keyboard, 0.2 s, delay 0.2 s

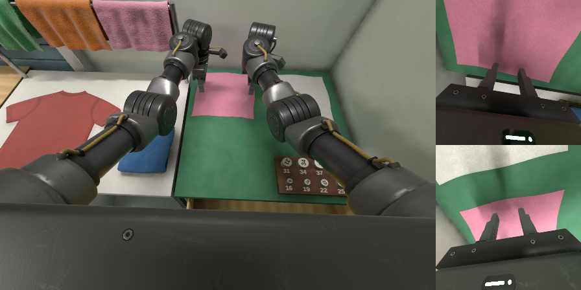R 135 554 568, 0 100 0, -6 0 -100, 42. L -65 554 581, 0 100 0, -6 0 -100, 42. Base. Camera 1400, 0 88 48, 100 0 0

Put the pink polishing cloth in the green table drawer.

L> f1
